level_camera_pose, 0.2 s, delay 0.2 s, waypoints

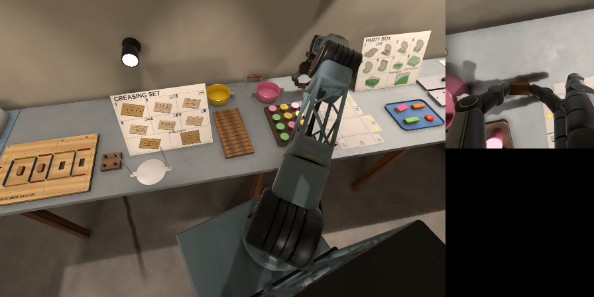R 477 855 1037, 4 98 21, 100 -3 -5, 37, tips 0 -31 175, 30 102 174, 0 29 177, -30 99 174. Base. Head -25 56. Camera 923, 0 83 55, 100 0 0
R619714509504598521600497495037t500500500i500500500m500500500r500500500 B500500500 E500500

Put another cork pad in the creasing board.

R614704504504598521600497495023t500524492i500506496m500466486r500495502
